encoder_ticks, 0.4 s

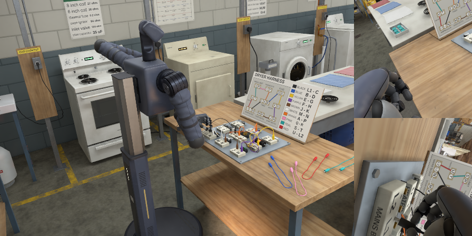R joints 13 8 -74 104 -53 -101 9, 395 -51 50, 41 -79 -46, 87 48 -5, 1, tips 19 34 106, 19 55 108, 7 45 63, -10 44 56, -23 42 51. L joints 46 126 -67 122 144 -36 -31, 320 432 271, -6 -34 -94, -99 17 0, 14, tips 17 -27 106, 17 -67 108, 6 -44 74, -10 -40 66, -22 -39 60. Torso joints 816. Base. Camera -617 -1501 865, 44 82 -38, 86 -50 -8
2196,2141,1204,3227,1449,902,2156,1,19,34,106,19,55,108,7,45,63,-10,44,56,-23,42,51,2571,3477,1280,3441,3682,1638,1694,14,17,-27,106,17,-67,108,6,-44,74,-10,-40,66,-22,-39,60,816,0,0,2048

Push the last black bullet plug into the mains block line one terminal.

2195,2141,1205,3219,1450,908,2162,0,20,51,97,23,39,97,7,45,63,-10,44,56,-22,42,50,2570,3476,1281,3441,3681,1638,1694,14,16,-27,107,17,-67,108,6,-44,74,-10,-40,65,-21,-40,60,816,0,0,2048
